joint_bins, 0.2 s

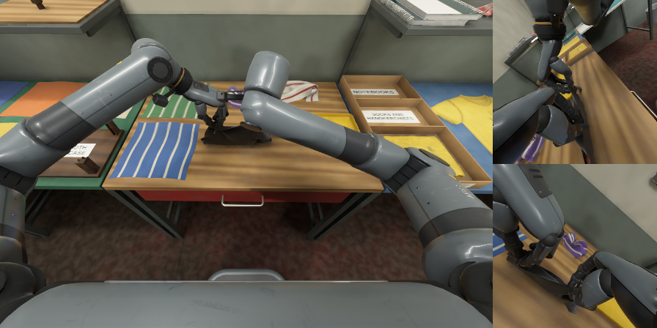R joints 53 37 -51 118 34 -99 71, 549 -20 915, -4 0 -100, 100 1 -4, 0, tips 17 43 121, 24 56 124, 6 56 123, -13 52 121. L joints 49 58 -38 113 91 -71 -21, 544 96 914, 1 0 -100, -24 97 0, 0, tips 17 -43 122, 24 -57 125, 6 -56 124, -13 -52 121. Torso joints 561. Base. Head 0 55. Camera 123 0 1305, 57 0 -82, 0 -100 0

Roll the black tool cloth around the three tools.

131 127 130 125 132 127 126 0 128 128 128 128 128 128 128 128 128 128 128 128 131 127 129 125 130 126 128 0 128 128 128 128 128 128 128 128 128 128 128 128 128 128 128 128 128 128
